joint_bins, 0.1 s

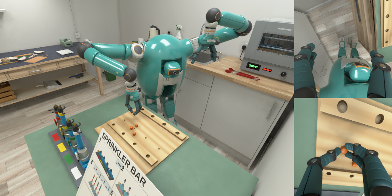R joints 54 101 -53 133 89 -69 11, 326 -345 58, 6 3 -100, 77 63 6, 7, tips 0 -13 145, 12 12 146, -12 11 146. L joints 122 61 -63 114 -55 101 -3, 325 97 330, 0 0 -100, 0 -100 0, 126, tips 0 75 145, 12 -74 147, -12 -74 147. Torso joints 469. Base. Camera 1057 -547 635, -79 31 -53, 36 93 2

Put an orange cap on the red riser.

127 141 129 121 142 131 109 0 128 128 128 128 128 128 128 128 128 128 128 128 128 128 128 128 255 128 128 128 128 128 128 128 128 128 128 128 128 128
